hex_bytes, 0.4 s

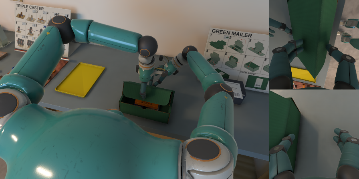R 119 631 757, -64 76 9, 21 6 98, 109, tips 0 -63 146, 12 62 147, -12 63 147. L 62 545 587, 5 99 16, -29 17 -94, 62, tips 0 41 146, 12 -38 147, -12 -38 146. Base. Camera 1551, 1 68 73, 100 -2 0

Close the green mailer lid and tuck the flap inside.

8008008008008008002058008008008008008008008008007FD88B983A087F38058A08007ED7F3800800800800800800800800800
